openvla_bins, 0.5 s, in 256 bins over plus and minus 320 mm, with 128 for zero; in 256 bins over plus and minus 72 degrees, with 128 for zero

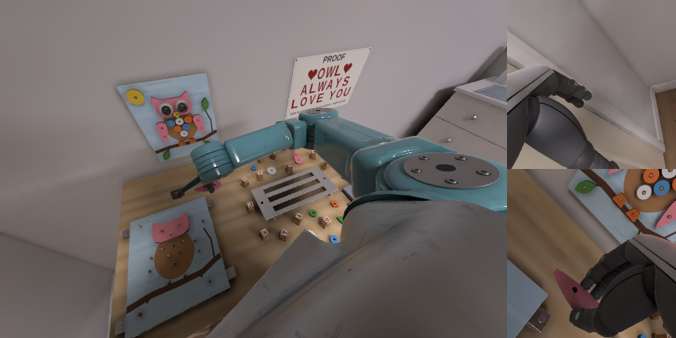R -140 50 535, 0 66 75, -44 -68 59, 23, tips 15 27 124, 22 65 125, 4 64 125. L -475 420 93, 0 66 75, 80 45 -39, 96, tips 15 12 123, 21 -106 124, 4 -106 125. Base. Head -43 49. Camera 514, 0 -66 -75

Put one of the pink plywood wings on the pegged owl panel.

111 149 109 128 92 88 22 128 128 128 128 128 128 128 128 128 128 128 128 128 128 128 255 128 128 128 128 128 128 128 128 128 128 128 128 128 128
